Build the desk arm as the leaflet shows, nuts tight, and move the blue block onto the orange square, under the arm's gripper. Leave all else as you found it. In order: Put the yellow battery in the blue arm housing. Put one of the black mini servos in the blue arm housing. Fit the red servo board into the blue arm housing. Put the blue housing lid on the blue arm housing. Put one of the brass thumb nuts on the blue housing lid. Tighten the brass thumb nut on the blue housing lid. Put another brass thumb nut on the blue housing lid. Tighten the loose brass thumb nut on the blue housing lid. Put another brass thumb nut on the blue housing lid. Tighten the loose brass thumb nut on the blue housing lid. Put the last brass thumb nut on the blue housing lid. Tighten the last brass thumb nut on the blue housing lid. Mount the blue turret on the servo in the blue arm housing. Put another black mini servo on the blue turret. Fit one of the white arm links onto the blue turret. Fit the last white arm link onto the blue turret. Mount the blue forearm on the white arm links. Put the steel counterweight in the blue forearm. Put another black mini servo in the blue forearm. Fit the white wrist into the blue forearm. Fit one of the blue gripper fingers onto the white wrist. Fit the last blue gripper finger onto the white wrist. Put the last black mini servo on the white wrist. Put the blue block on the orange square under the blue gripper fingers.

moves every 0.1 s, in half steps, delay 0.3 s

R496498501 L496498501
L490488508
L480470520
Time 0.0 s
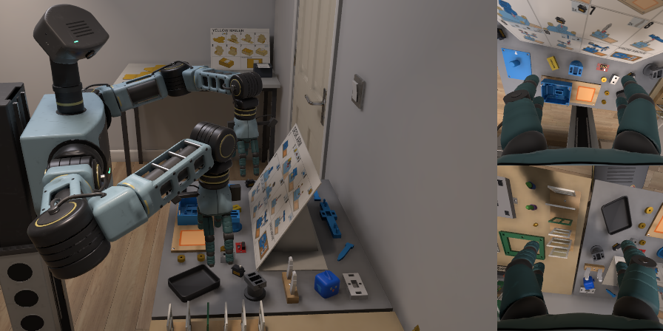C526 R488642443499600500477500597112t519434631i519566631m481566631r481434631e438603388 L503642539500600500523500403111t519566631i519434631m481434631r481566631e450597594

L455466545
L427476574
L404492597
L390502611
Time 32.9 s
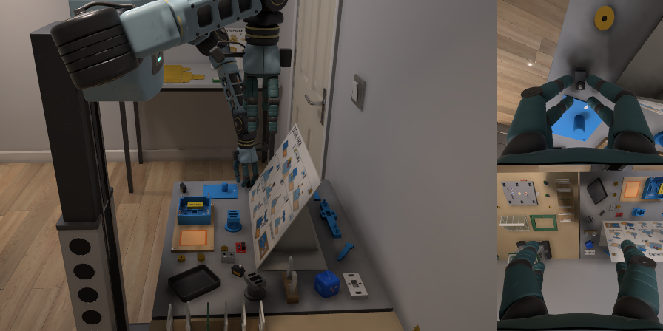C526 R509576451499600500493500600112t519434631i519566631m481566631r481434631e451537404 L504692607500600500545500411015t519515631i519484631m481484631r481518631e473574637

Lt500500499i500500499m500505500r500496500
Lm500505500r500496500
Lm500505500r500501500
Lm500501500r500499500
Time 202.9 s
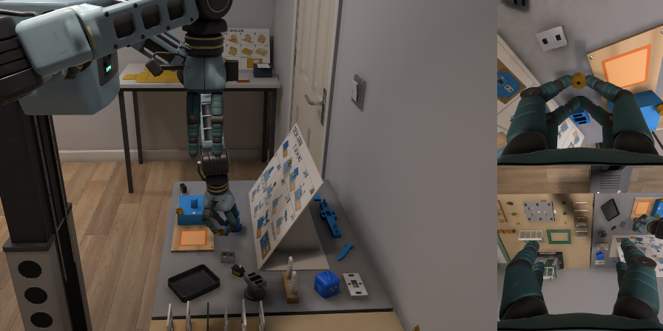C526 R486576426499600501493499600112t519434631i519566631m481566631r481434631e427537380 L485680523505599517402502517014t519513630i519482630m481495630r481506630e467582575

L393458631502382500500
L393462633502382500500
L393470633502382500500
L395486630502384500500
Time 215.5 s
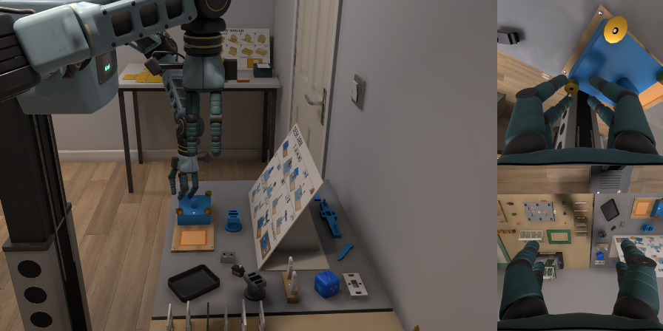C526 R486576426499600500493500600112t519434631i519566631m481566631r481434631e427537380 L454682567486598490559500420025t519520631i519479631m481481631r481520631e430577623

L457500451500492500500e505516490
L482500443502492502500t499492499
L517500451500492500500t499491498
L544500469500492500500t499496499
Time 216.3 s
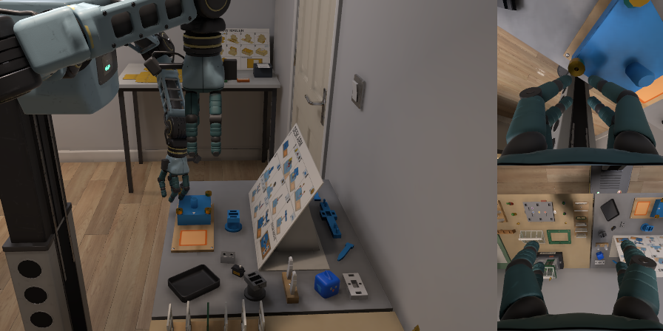C526 R486576426500600500493500600112t519434631i519566631m481566631r481434631e427537380 L449682561487598489566500425022t518518631i519480631m481481631r481520631e431580621

L477500547500492500500t501501500i500514497
L452500527500492500500i500506499
L438498494500492500500i500501500
L440498466500492498500
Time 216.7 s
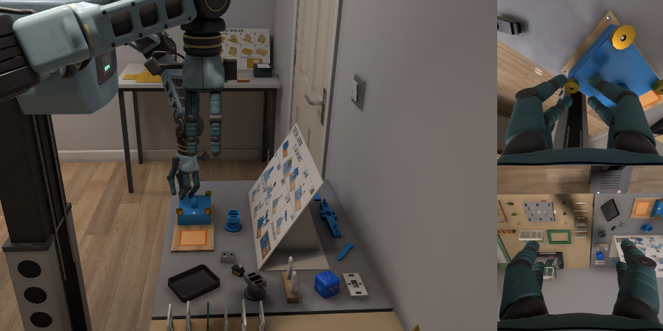C526 R486576426499600500493500600112t519434631i519566631m481566631r481434631e427537380 L454682567487598488570500429024t518519631i519478631m481481631r481520631e429577623

L463500446500492500500t499498500
L490502439500492502500t499492499i500499500
L525500455500492500500t499491498
L550500477500492500500t499497499
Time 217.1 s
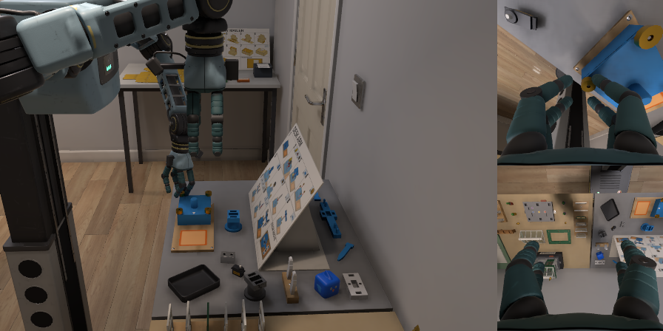C526 R486576426499600500494500600112t519434631i519566631m481566631r481434631e427537380 L447682567489599487573499432030t520527632i519481631m481481631r481520631e426577624

L559500510500490500500
L556500536500490500500t500501500e516486503
L530498556500492498500
L502500560500492498500i500512498
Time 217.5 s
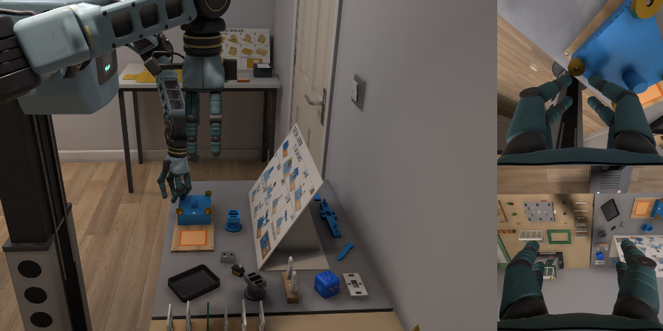C526 R486576426500600500493500600112t519434631i519566631m481566631r481434631e427537380 L450682560489599487576500435022t518518631i519480631m481481631r481520631e430581621

L471500542i500514498
L449500521500492500500i500506499
L441498488500492500500i500501500
L447498458500490500500
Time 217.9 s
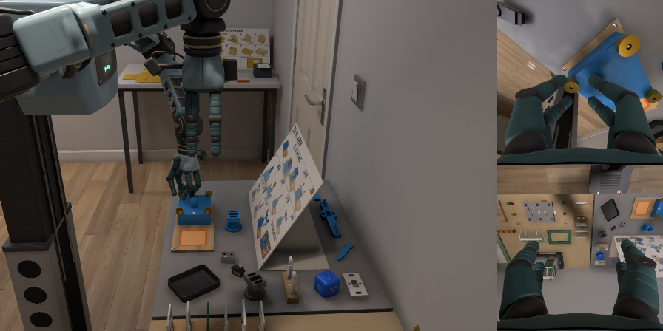C526 R486576426499600500493500600112t519434631i519566631m481566631r481434631e427537380 L454682567489599486579500439024t518519631i519478631m481481631r481520631e428577624

L472500442500492500500i500498500
L498500438500492502500t499492499
L531500460500492500500t499491499
L551498483498490500500t500497500
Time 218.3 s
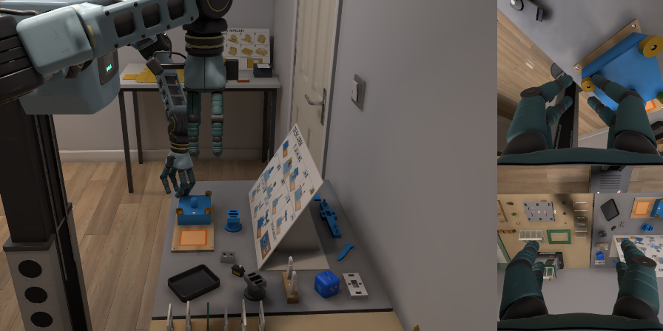C526 R486576427499600500494500600112t519434631i519566631m481566631r481434631e427537380 L448682567491599486582500442028t520526632i519482631m481481631r481520631e426576625

L557500518500492500500
L549500543500492500500t500501500
L522500560500492498500t500501500
L496500558500492498500i500512498
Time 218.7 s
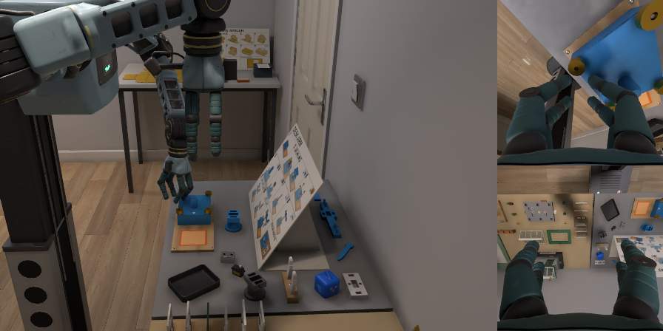C526 R486576426500600500493500600112t519434631i519566631m481566631r481434631e427537380 L450682560491599486584500446021t518518631i519480631m481481631r481520631e428581622

L470500530500492498500i500514498
L460500499500492500500i500506499
L471498478500492500500i500501500
L490498471500492500500i500499500
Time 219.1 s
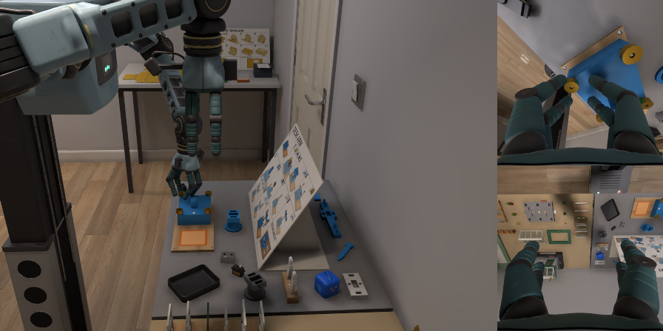C526 R486576426499600500493500600112t519434631i519566631m481566631r481434631e427537380 L454682567491598485587500451024t519519631i519478631m481481631r481520631e426577624

hold
L503500486i500499500
hold
hold
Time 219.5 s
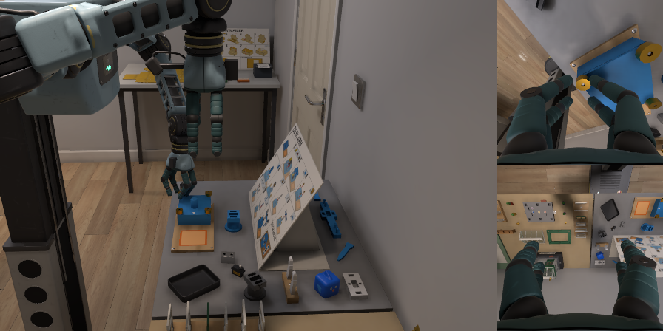C526 R486576426500600500493500600112t519434631i519566631m481566631r481434631e427537380 L450682565492599485589500455022t519520631i519481631m481481631r481520631e426578624

hold
hold
Lt500495500m500505500r500495500
hold
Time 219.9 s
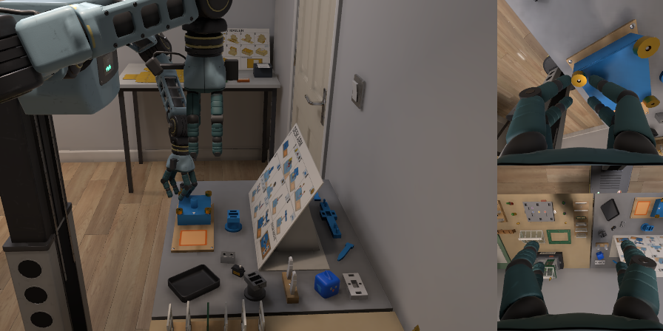C526 R486576426499600500493500600112t519434631i519566631m481566631r481434631e427537380 L451682564492599485589500455023t519519631i519480631m481481631r481520631e426579623

Lt500495500m500505500r500495500
Lt500499500m500505500r500494500
Lm500505500r500495500
Lm500505500r500495500
Lm500505500r500494500
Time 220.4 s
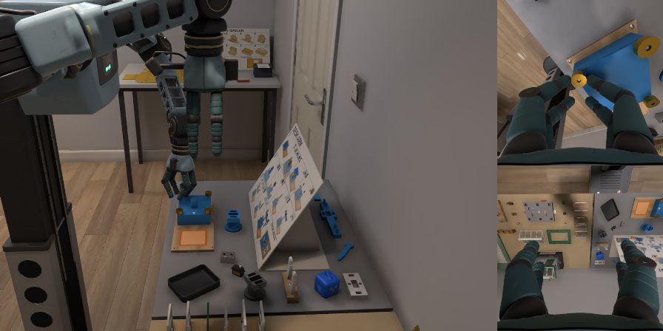C526 R486576426499600500493500600112t519434631i519566631m481566631r481434631e427537380 L451682564492599485589500455019t519515632i519480631m481485631r481515631e426579623

Lm500505500r500495500
Lm500505500r500494500
Lt500493498i500508498m500507497r500492497
Lt500483492i500525489m500522486r500478486
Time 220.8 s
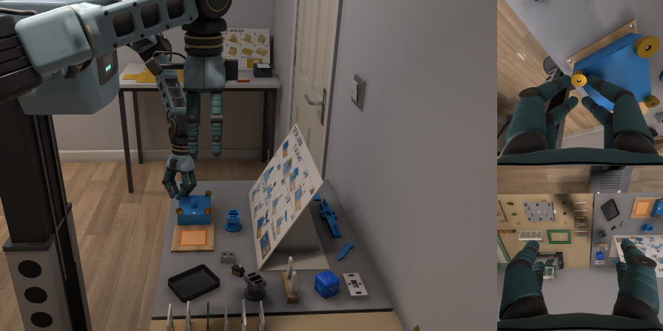C526 R486576426499600500493500600112t519434631i519566631m481566631r481434631e427537380 L451682564492599485589500455020t519516632i519480631m481491631r481509631e426579623

Lt500475487i500536480m500532476r500468475
Lt500476487i500536479m500532476r500468475
Lt500474485i500538476m500534473r500466472
hold
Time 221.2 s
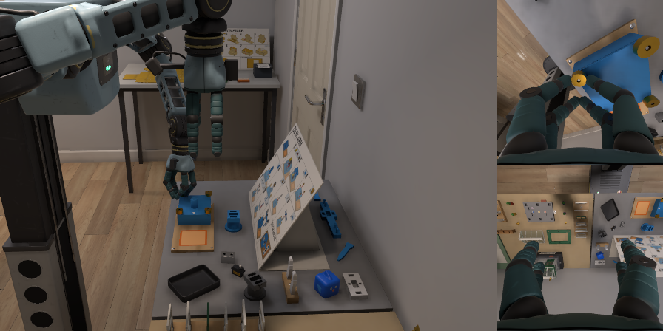C526 R486576426499600500493500600112t519434631i519566631m481566631r481434631e427537380 L451682564492599485589500455016t519514631i519482631m481494631r481505631e426579623

Li500539475m500535472r500465471
hold
hold
hold
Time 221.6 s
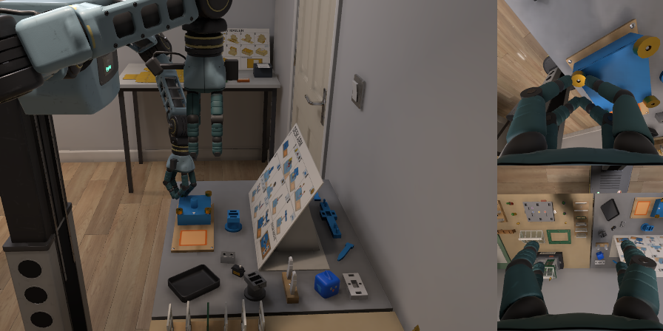C526 R486576426499600500493500600112t519434631i519566631m481566631r481434631e427537380 L451682564492599485589500455014t519513630i519483630m481495630r481504630e426579623

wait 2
L496498502500508500500
L494498504500522500500
L494498506500536500500
L492498505500546500500e516494497
L492498505500550498500
L492498507500552498500
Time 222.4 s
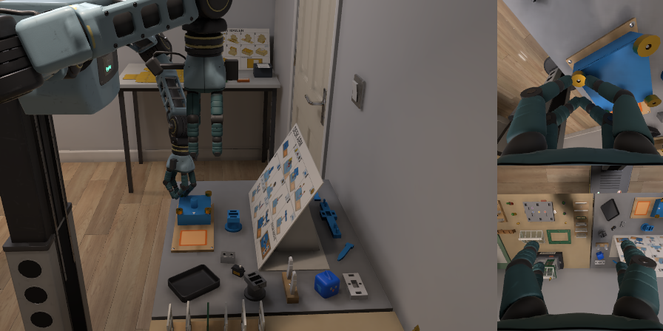C526 R486576426499600500493500600112t519434631i519566631m481566631r481434631e427537380 L451682564491598485586500450013t519513630i519483630m481495630r481504630e427579623

L494498508500552500500
L493498508500552500500
L495498508500552500500
L495498510500554500500
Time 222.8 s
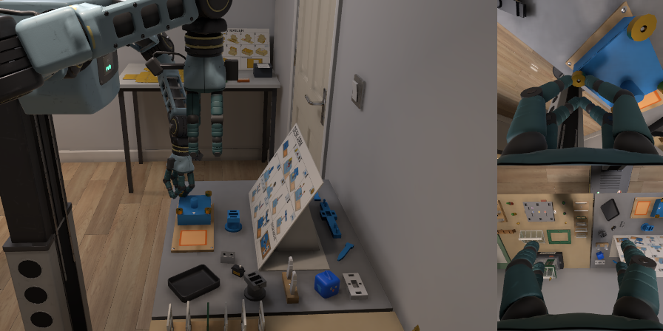C526 R486576426499600500493500600112t519434631i519566631m481566631r481434631e427537380 L450682565488599488570500429013t519513630i519483630m481495630r481504630e429578623

L495498510500554500500
L495498510500554498500
L495498510500552498500
L497498510500552498500
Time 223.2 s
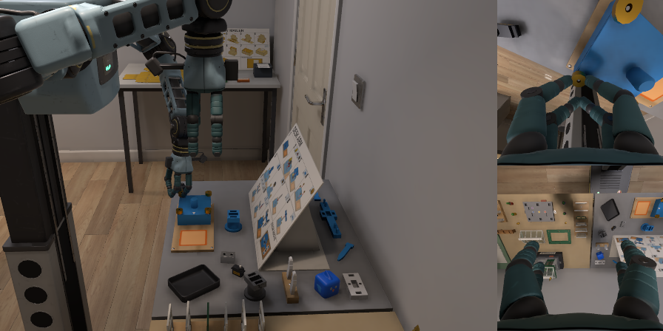C526 R486576426499600500493500600112t519434631i519566631m481566631r481434631e427537380 L449682565485598491551500414013t519513630i519483630m481495630r481504630e430578622

L499498510500552500500
L499498510500552500500
L499498510500552500500
L499498510500552498500e518496495
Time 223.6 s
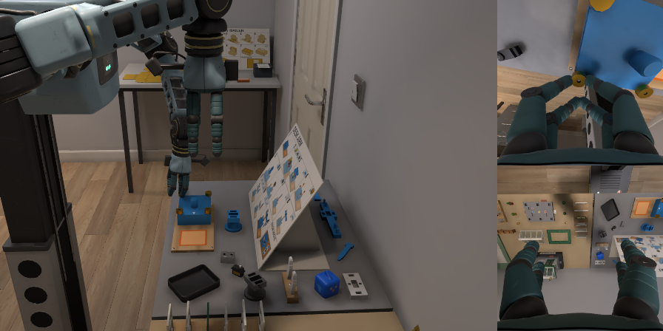C526 R486576426499600500493500600112t519434631i519566631m481566631r481434631e427537380 L448682567483599496525500403013t519513630i519483630m481495630r481504630e432578621

L501500510500554498500
L501498510500554498500
L501498510500554500500
L503498510500552500500
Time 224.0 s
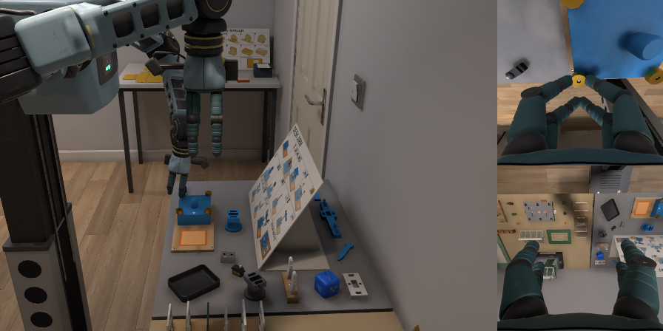C526 R486576426499600500493500600112t519434631i519566631m481566631r481434631e427537380 L448682568483598501494500400013t519513630i519483630m481495630r481504630e435578620

L503498510500552500500
L503498510500552498500
L503498510500554498500i501539474
L505500508500554498500
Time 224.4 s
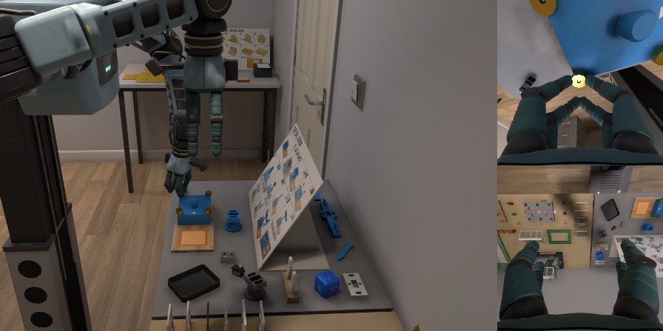C526 R486576426499600500493500600112t519434631i519566631m481566631r481434631e427537380 L448682569483598505469500405013t520513630i519483630m481495630r481504630e436578620

L505498508500554500500
L505498508500554500500
L505498508500548500500
L506500506500538498500
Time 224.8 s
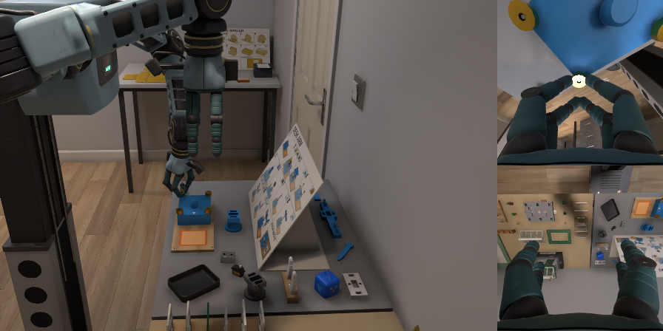C526 R486576426499600500493500600112t519434631i519566631m481566631r481434631e427537380 L449682570486599510442500419013t520513630i519483630m481495630r481504630e438577619

L504500504500528498500
L498500502500500500500i501539474
L494498506500494500500i501536475
Li502536476
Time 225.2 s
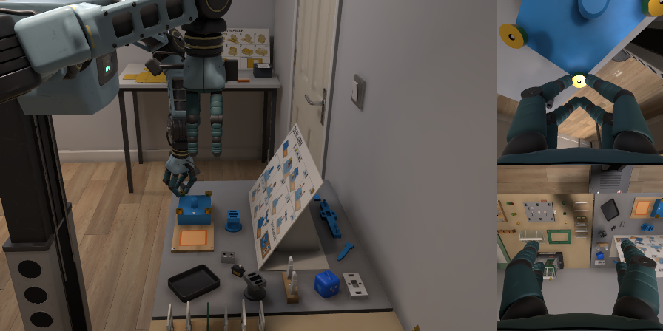C526 R486576426499600500493500600112t519434631i519566631m481566631r481434631e427537380 L450682571488599512425500434013t520513630i519483630m481495630r481504630e440577619

Li502536476
Li502536476
L494500506i502536475
L498500502500500500500i502536475
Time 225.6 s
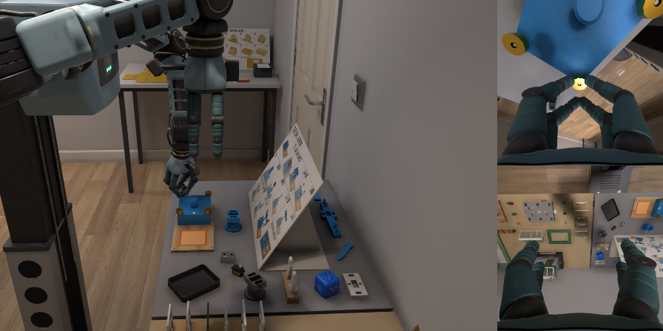C526 R486576426499600500494500600112t519434631i519566631m481566631r481434631e427537380 L450682570489599512424500435011t519513630i519485630m481495630r481504630e440577618

Li502536476
Li502536476
Li502536476
Lt499475486i502536476
L498500502500500500500i502536475
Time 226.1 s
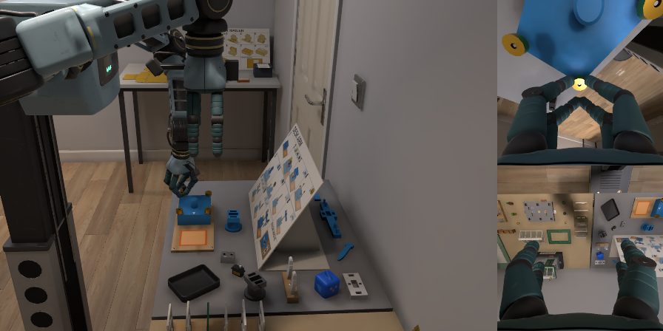C526 R486576426499600500493500600112t519434631i519566631m481566631r481434631e427537380 L450682570489599512424500435011t519512630i519485630m481495630r481504630e440577618

Lm500534471r500466471
Lr500467471
Li500535476m500533472
Lt500476487i500534478m500530474r500469473
Lt500488495i500518492m500514490r500485490
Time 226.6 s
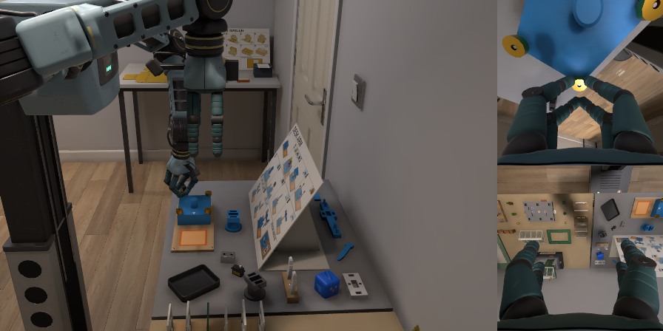C526 R486576426499600500493500600112t519434631i519566631m481566631r481434631e427537380 L451682570489599512424500436009t518512630i519486629m481495629r481505630e440577618

Lt500501500i500499500m500496500r500504500
Lt500503500i500498500m500493501r500507501
Lt500504500i500496500m500491501r500509501
Lt500508500i500492500m500485501r500516501
Lt500509501i500490501m500487501r500514501
Lt500505501i500493501m500491501r500510501
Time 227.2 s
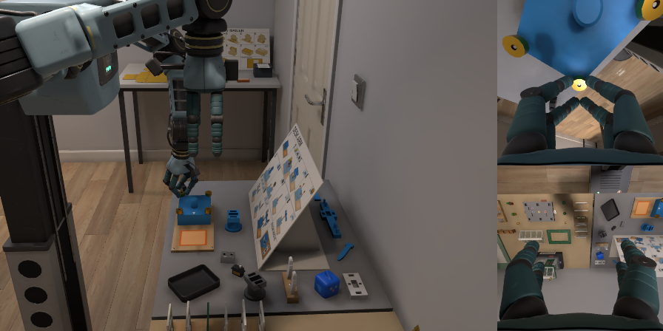C526 R486576426499600500493500600112t519434631i519566631m481566631r481434631e427537380 L451682570489599512424500436015t518515630i519483630m481491629r481509630e440577618

Lt500501501i500500501r500504501
Li500503500
Li500504500
Lm500500501r500499500
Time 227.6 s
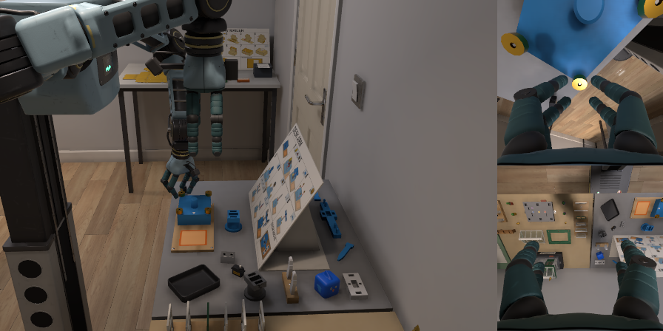C526 R486576426499600500493500600112t519434631i519566631m481566631r481434631e427537380 L450682570489599512424500435030t518522631i519476631m481477631r481523631e440577618

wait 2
L498498502m500501500
L493498508m500502500r500499500
L489496513502500500500
L489498513
L491498509
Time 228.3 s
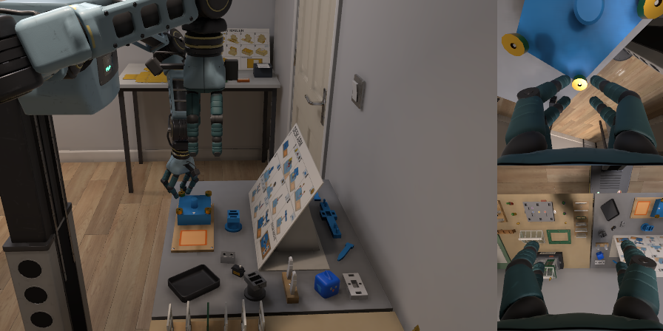C526 R486576426499600500493500600112t519434631i519566631m481566631r481434631e427537380 L450682570489599512424500435027t518522631i519479631m481477631r481523631e440577618

hold
hold
hold
L500500498
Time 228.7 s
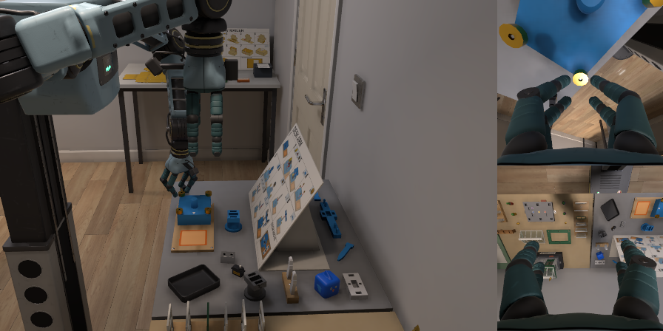C526 R486576426499600500493500600112t519434631i519566631m481566631r481434631e427537380 L449682572489598513424500435027t518522631i519479631m481479631r481522631e439577619

L502500494
hold
L502500496
hold
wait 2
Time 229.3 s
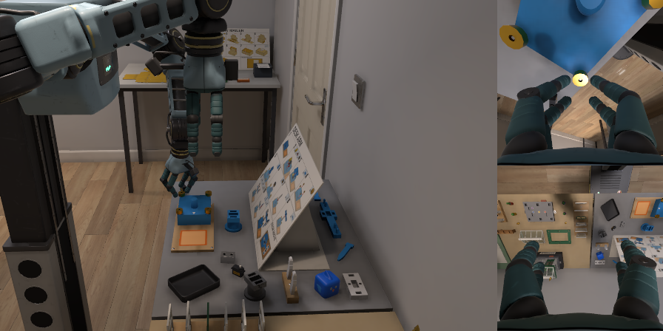C526 R486576426499600500493500600112t519434631i519566631m481566631r481434631e427537380 L450682572489598513424500435027t518522631i519479631m481479631r481522631e439577619

Lt500495500i500504501m500506500r500495500
hold
Lt500494500i500504501m500506500r500495500
Lt500499500i500506500m500506500r500495500
Li500502500m500506500r500495500
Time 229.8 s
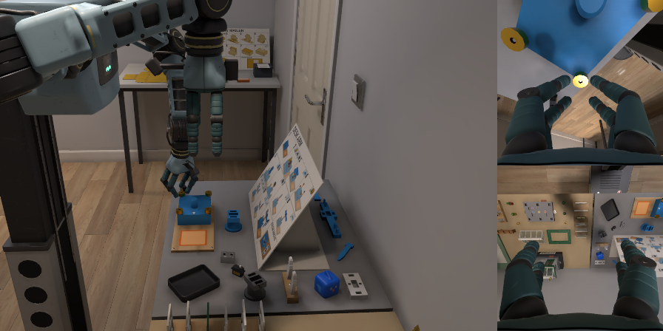C526 R486576426499600500493500600112t519434631i519566631m481566631r481434631e427537380 L450682571489598513424500435023t518519631i519480631m481481631r481520631e440577619

Lm500506500r500495500
Li500501499m500506500r500495500
Lm500506500r500495500
Lm500506499r500495499
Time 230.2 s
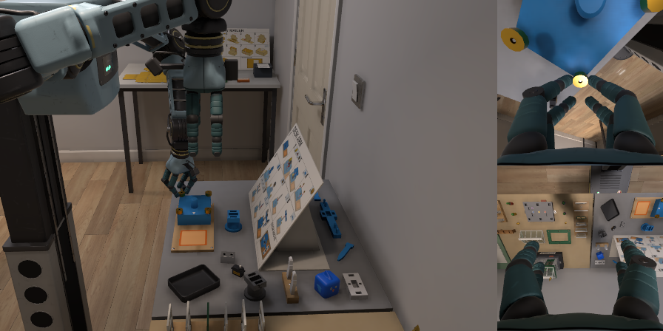C526 R486576426499600500493500600112t519434631i519566631m481566631r481434631e427537380 L450682571489598513424500435019t518518632i519483632m481488631r481514631e440577619

Lr500495500
Lm500502500r500495500
Lt500493497i500510496m500508496r500492496
Lt500482492i500526488m500524485r500477486
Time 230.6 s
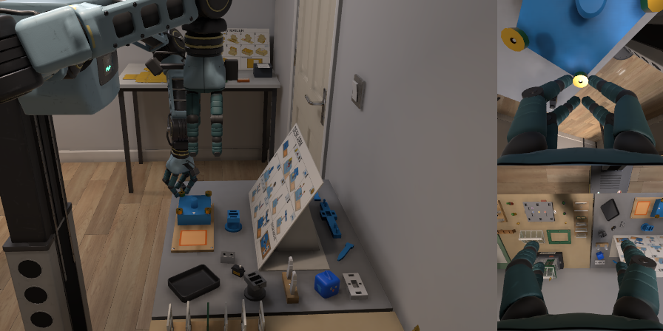C526 R486576426499600500493500600112t519434631i519566631m481566631r481434631e427537380 L450682571489598513424500435020t518518632i519482632m481494631r481508631e440577619

Lt500473486i500538476m500536472r500466473
Lt500472485i500540473m500538469r500464471
Lm500537469
hold
Lt500474486
Li500539473
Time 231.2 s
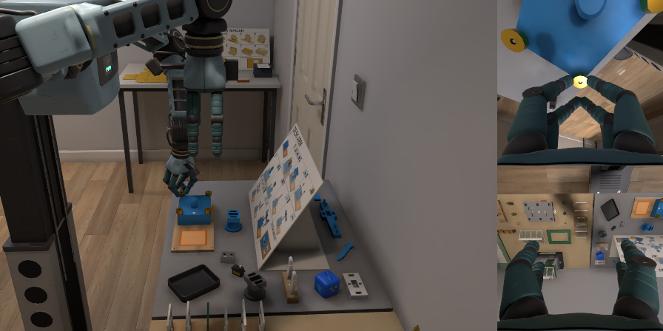C526 R486576426499600500494500600112t519434631i519566631m481566631r481434631e427537380 L450682571489598513424500435014t518515630i519485631m481496630r481506630e440577618

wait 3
L496498506500508500500
L498498506500522500500
L499498508500538500500
L499498508500546500500
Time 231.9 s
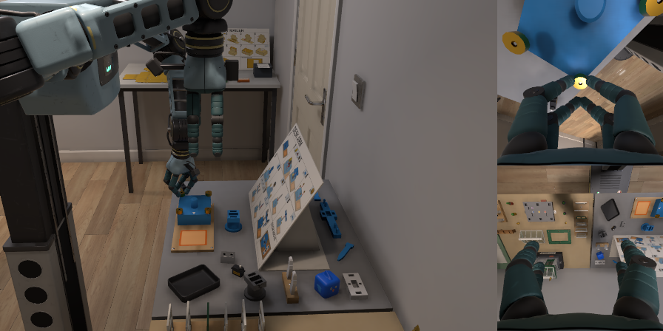C526 R486576426499600500493500600112t519434631i519566631m481566631r481434631e427537380 L450682571489599513424500435013t519515630i519486630m481496630r481506630e440577618

L501500510500552500500
L501500510500552500500
L501500510500554500500
L501498510500554500500
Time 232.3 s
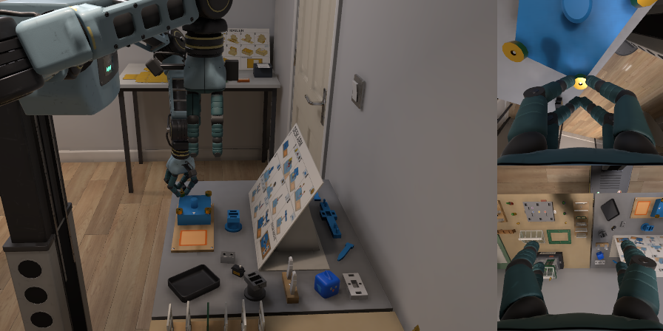C526 R486576426499600500493500600112t519434631i519566631m481566631r481434631e427537380 L451682571492599515413500451012t519514630i519487630m481496630r481506630e441577618

L501498510502548500500
L498500504500496500500
Lt499481489i500530478
hold
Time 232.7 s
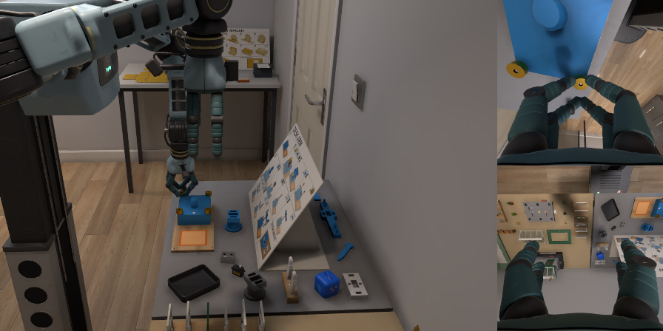C526 R486576426499600500494500600112t519434631i519566631m481566631r481434631e427537380 L452682570497599515403500477004t520511628i519490629m481496630r481506630e442576617

hold
hold
hold
L498500504500500500500
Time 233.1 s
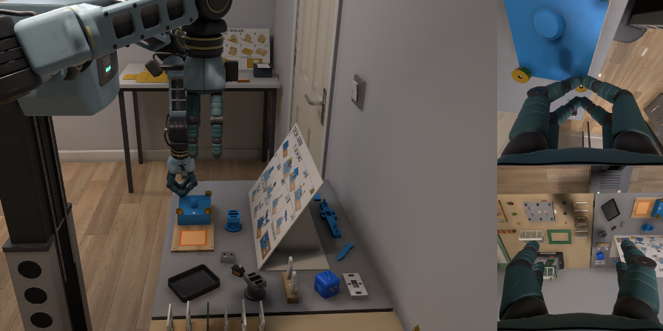C526 R486576426500600500493500600112t519434631i519566631m481566631r481434631e427537380 L453682570496599515404500472000t520508627i519494627m481496630r481506630e442576618

hold
L498500504
hold
L498500502500500500500
